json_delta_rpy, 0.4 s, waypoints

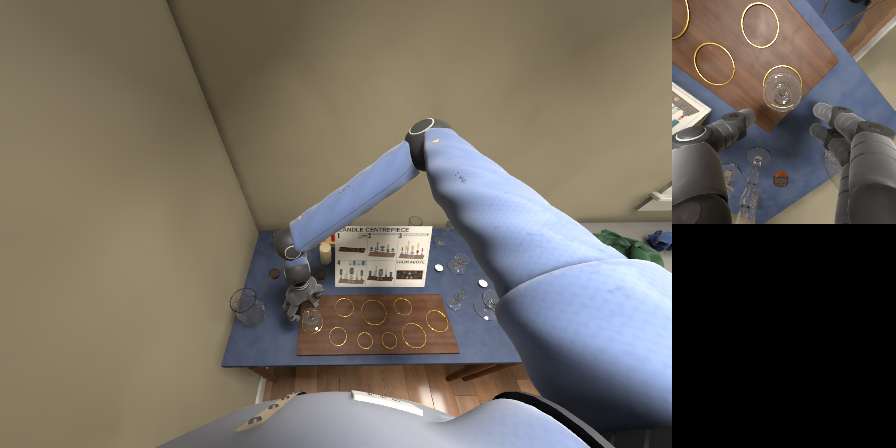R 485 109 148, 0 1 -100, -62 78 1, 75, tips 0 -49 176, 15 48 178, -15 48 178. Base. Camera 137 -4 985, 68 -1 -74, -1 -100 0

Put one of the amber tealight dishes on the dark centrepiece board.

{"arm": {"position": {"x": 89.6, "y": 111.4, "z": 50.4}, "rotation": {"roll": -0.4, "pitch": -0.1, "yaw": -2.0}, "thumb": {"thumb_x": 0.0, "thumb_y": -0.7, "thumb_z": 0.0}, "middle": {"middle_x": 0.0, "middle_y": -0.3, "middle_z": 0.0}}}
